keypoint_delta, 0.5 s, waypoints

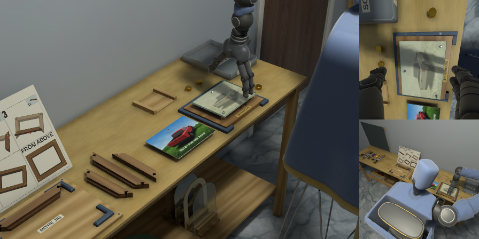R 193 1141 1947, -11 99 10, 74 15 -66, 152, tips 0 -92 177, 15 89 178, -15 90 178. Base. Camera 1253, 0 56 83, 100 0 0

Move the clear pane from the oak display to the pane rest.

R470521496519528472533479482t500499500i500501500m500501500 B500500500
